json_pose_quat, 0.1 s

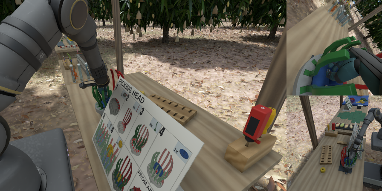R 378 420 106, 8 -3 -100, 32 95 0, 10, tips 13 27 104, 20 49 105, 6 50 105. Base. Camera 210 -277 479, 43 78 -46, 87 -49 0
{"arm": {"position": [0.378, 0.420, 0.106], "rotation": [0.043, 0.161, 0.986, -0.008], "gripper": 0.010, "thumb": [0.013, 0.027, 0.104], "index": [0.020, 0.049, 0.105], "middle": [0.006, 0.050, 0.105]}, "base": [0.000, 0.000, 0.000]}

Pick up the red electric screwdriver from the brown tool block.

{"arm": {"position": [0.378, 0.419, 0.137], "gripper": 0.023, "thumb": [0.013, 0.019, 0.104], "index": [0.020, 0.058, 0.105], "middle": [0.006, 0.059, 0.105]}}
